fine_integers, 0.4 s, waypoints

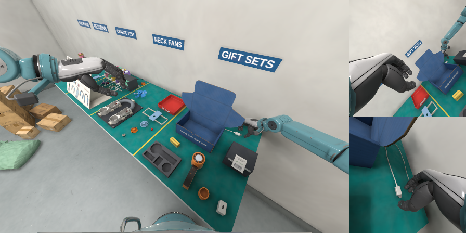R 558 -416 34, -1 0 -100, 99 15 -1, 38, tips 15 20 124, 21 73 125, 4 73 125. L 459 183 402, 28 -41 -87, -50 71 -50, 21, tips 15 -29 124, 21 -65 126, 4 -65 125. Base. Head 0 46. Camera 134 0 608, 70 0 -72, 0 -100 0
55847,-41578,3372,-20442,-23744,126,3782,1528,2024,12416,2108,7293,12497,442,7318,12527,45902,18286,40171,-8682,27628,-7450,2101,1481,-2888,12426,2120,-6479,12566,404,-6498,12530,0,0,0,-7,7999

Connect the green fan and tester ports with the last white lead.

56785,-40046,2260,-21861,-22534,50,3789,1538,2034,12418,2105,7302,12494,445,7328,12523,45913,18289,40174,-8681,27628,-7453,2101,1499,-2896,12428,2120,-6484,12580,403,-6479,12522,11,18,0,-3,7975
